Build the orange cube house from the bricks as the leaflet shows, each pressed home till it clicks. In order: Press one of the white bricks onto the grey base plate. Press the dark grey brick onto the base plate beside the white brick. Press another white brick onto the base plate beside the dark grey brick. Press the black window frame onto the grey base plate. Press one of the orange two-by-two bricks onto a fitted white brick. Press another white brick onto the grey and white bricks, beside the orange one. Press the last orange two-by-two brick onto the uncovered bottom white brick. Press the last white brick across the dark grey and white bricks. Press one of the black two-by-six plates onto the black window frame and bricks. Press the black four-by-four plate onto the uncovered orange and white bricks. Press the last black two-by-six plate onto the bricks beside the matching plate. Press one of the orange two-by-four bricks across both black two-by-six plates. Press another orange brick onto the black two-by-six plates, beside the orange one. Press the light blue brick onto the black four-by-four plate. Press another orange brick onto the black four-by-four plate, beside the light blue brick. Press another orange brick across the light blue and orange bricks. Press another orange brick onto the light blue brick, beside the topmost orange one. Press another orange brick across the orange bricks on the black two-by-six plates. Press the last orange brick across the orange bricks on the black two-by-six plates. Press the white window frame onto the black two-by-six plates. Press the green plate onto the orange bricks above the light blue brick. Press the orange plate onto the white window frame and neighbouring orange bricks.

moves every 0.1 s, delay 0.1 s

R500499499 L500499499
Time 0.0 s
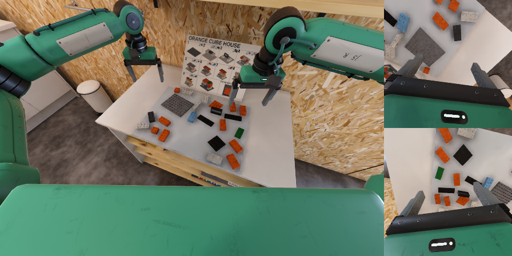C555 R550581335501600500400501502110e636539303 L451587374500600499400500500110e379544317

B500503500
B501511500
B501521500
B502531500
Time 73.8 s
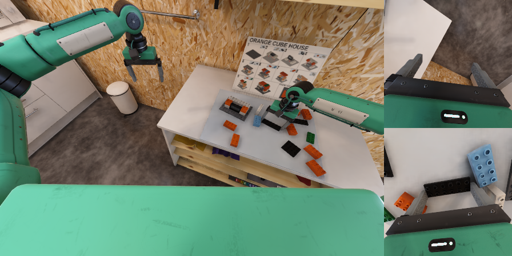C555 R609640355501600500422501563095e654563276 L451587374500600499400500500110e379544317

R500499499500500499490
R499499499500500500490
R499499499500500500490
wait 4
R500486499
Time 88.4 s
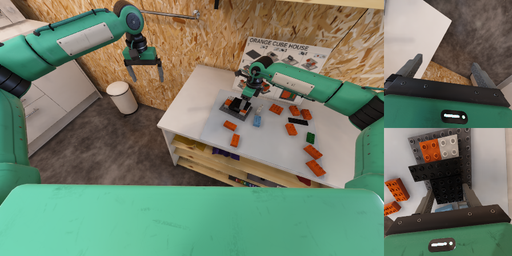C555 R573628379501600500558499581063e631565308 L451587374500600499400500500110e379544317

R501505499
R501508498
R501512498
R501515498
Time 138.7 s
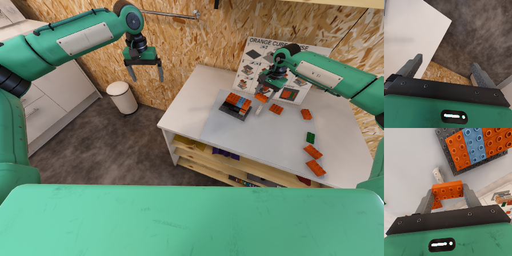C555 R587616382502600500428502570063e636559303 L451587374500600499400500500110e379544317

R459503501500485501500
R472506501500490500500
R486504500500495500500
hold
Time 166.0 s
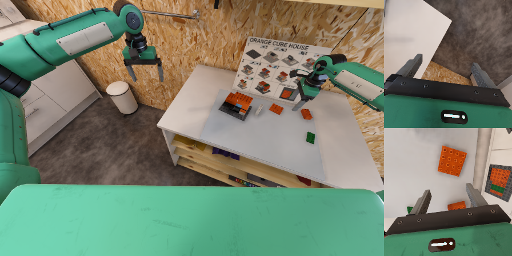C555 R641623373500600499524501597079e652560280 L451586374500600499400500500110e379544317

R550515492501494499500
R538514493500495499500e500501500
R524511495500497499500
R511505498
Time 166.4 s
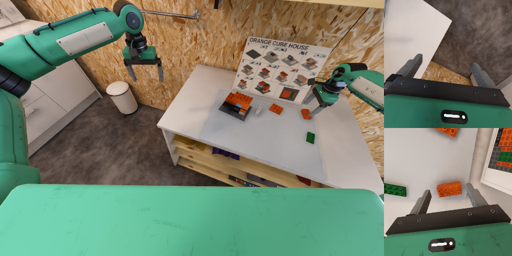C555 R661630370500600499516501599079e652561278 L451586374500600499400500500110e378544317

R503501499
R499498499500500500500
hold
R499500499
R498510499500499500500
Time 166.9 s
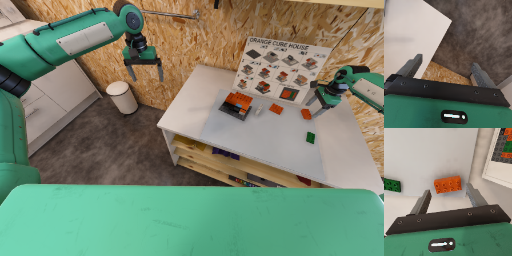C555 R663631370500600499516501599079e653561278 L451586374500600499400500500110e379544317

R498519499
R499515499
R499506499
R499501499
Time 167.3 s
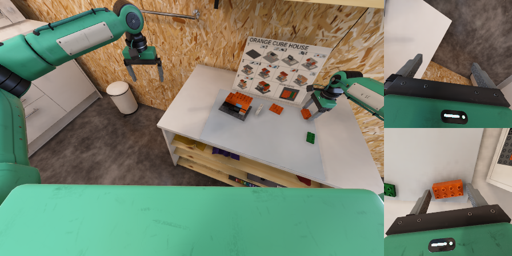C555 R663638370500600499515501599079e652563279 L451586374500600499400500500110e378544317

hold
hold
R499498499500500499460
R499498499500500499460
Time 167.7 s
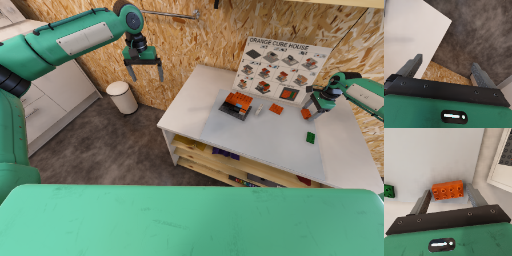C555 R663638370501600499515501599064e652563279 L451586374500600499400500500110e378544317

R499498499500500500460
R499499499500500500490
R499499499500500500490
R499498499500500500490
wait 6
R498498499
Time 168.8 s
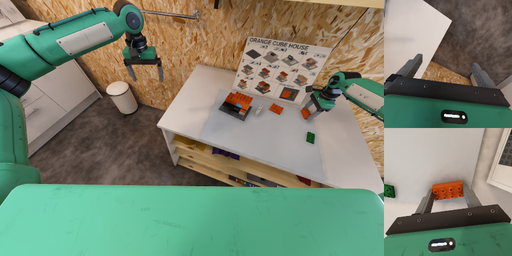C555 R663638370501600499515501599063e652563279 L451586374500600499400500500110e379544317

hold
hold
hold
R499486499
R496473499
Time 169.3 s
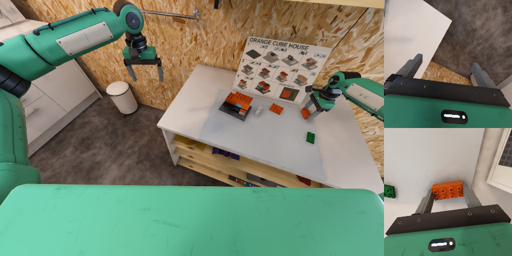C555 R662637370501600499515501599063e652563279 L451586374500600499400500500110e378544317

R481470502500502500500
R463473506500504500500
R450478509500505500500
R442482510500506500500
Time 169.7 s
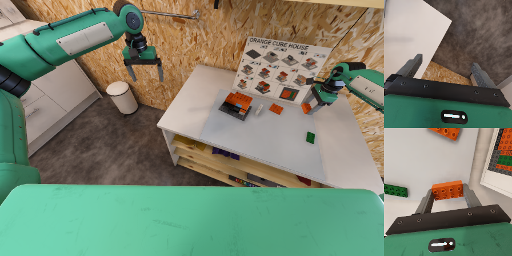C555 R652625372501600499519501598063e652560280 L451586374500600499400500500110e378544317

R440485510500507500500
R441485510500507500500e488495523
R440484510500507501500
R439484511501507501500
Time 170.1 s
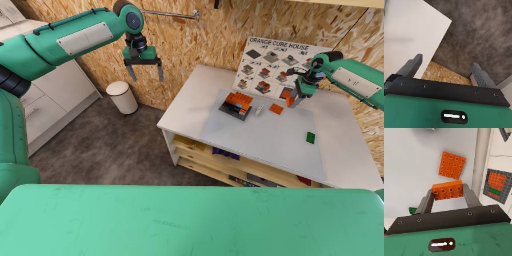C555 R625619377501600499529501596063e648558288 L451586374500600499400500500110e379544317

R439485510500507500500
R441485510500507500500
R440486511500507500500
R440489510500507500500
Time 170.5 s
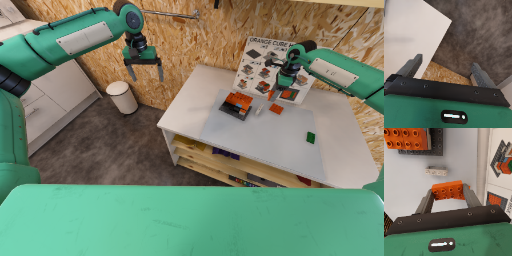C555 R599612382501600500540500592063e639557300 L451586374500600499400500500110e379544317

R440493510500506500500
R439497510500506501500
R440499511501507501500e464498532
R443501510501507500500e463500529
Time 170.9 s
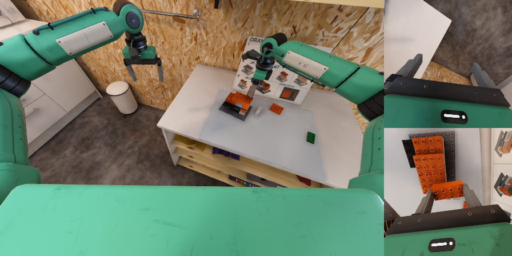C555 R572611387501600499549500587063e625557314 L451586374500600499400500500110e379544317

R455505507500505500500e469505522
R471510504500503500500e478505515
R486507502
hold
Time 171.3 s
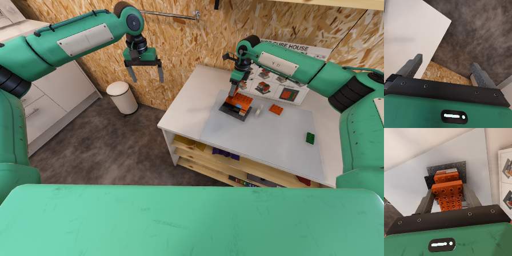C555 R555614390501600499555500584063e616558320 L451587374500600499400500500110e379544317

hold
hold
hold
hold
R501499499
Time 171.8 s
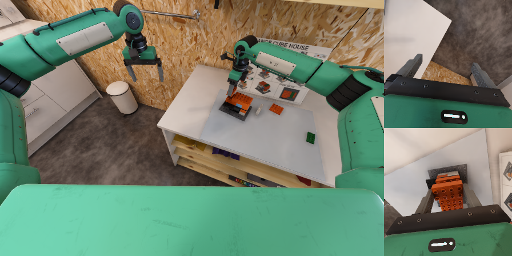C555 R555614390501600500555500584063e616558320 L451586374500600499400500500110e379544317

R501500499
hold
hold
hold
R500506499500501500500
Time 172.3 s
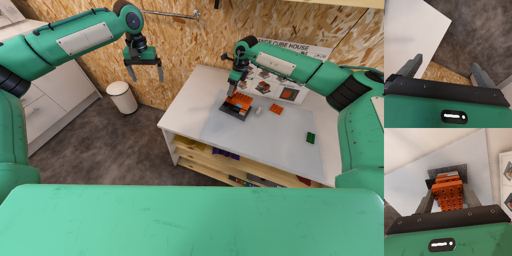C555 R555614390501600500555500584063e616558320 L451586374500600499400500500110e379544317

R501512499
R502512498
R503507497
R502503498
